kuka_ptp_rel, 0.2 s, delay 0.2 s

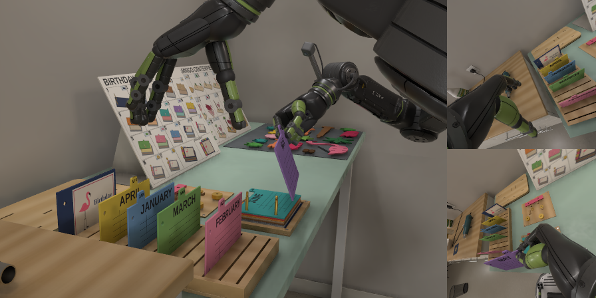R joints 19 64 -9 132 -95 61 -83, 402 -156 147, -1 94 -34, 84 -17 -51, 0, tips 14 40 124, 17 52 126, 6 45 63, -10 42 56, -22 42 51. L joints 113 60 -83 116 81 -88 56, 457 239 240, 0 0 -100, -100 0 0, 96, tips 15 12 123, 21 -106 124, 4 -106 125, -13 -107 122, -28 -104 102. Torso joints 334. Base. Camera 261 763 331, 27 -93 -23, -96 -29 2

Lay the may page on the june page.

R: PTP_REL {A1 6.81, A2 -2.37, A3 -4.91, A4 -8.11, A5 5.08, A6 9.00, A7 2.92}
